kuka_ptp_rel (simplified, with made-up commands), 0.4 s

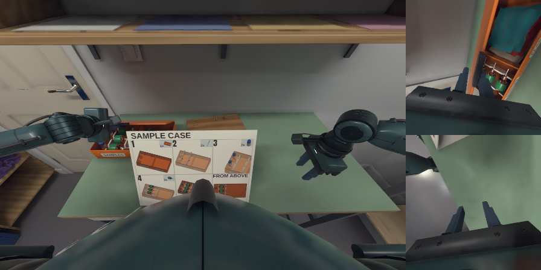R joints 84 84 -97 127 82 -80 -41, 329 -345 154, 0 0 -100, 100 -9 0, 42. L joints 83 80 -101 121 29 -46 -20, 512 353 205, 79 2 -62, -62 1 -79, 23. Torso joints 471. Base. Head 0 48. Camera 108 0 577, 67 0 -74, 0 -100 0

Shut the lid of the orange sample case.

L: PTP_REL {A1 -4.33, A2 1.27, A3 -0.93, A4 1.89, A5 -11.02, A6 1.31, A7 7.86}
L: GRIP(22.6)
